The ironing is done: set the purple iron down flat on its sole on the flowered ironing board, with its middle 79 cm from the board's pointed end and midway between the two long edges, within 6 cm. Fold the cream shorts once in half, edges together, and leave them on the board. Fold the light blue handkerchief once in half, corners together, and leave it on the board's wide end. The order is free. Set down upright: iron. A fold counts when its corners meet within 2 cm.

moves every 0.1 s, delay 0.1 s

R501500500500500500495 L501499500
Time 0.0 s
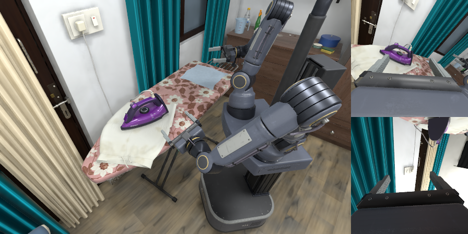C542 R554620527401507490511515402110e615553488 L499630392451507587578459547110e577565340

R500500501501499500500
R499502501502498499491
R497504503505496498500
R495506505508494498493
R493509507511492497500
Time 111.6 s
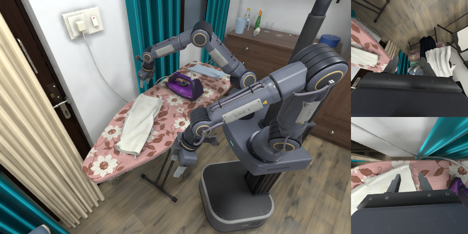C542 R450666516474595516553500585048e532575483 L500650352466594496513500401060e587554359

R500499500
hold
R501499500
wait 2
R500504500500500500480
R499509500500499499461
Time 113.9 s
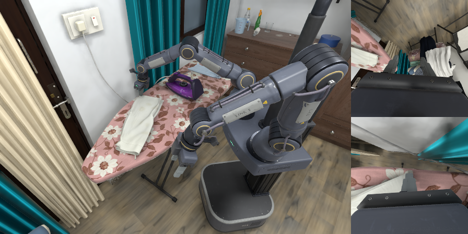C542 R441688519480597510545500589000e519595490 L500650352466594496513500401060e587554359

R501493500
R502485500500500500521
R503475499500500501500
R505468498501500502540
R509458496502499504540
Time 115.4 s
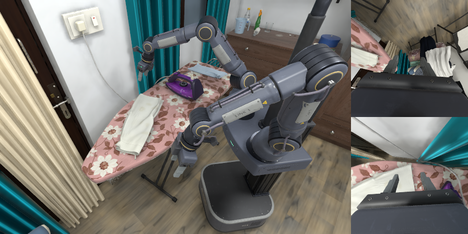C542 R449652515469594514542500591060e538570485 L500650352466594496513500401060e587554359

hold
hold
hold
hold
hold
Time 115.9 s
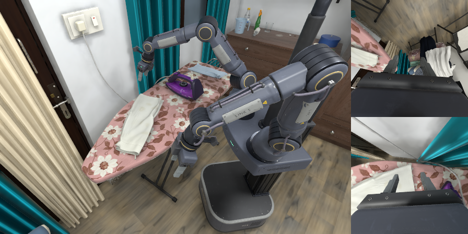C542 R449652516469594514542500591060e538570485 L500650352466594496513500401060e587554359

done
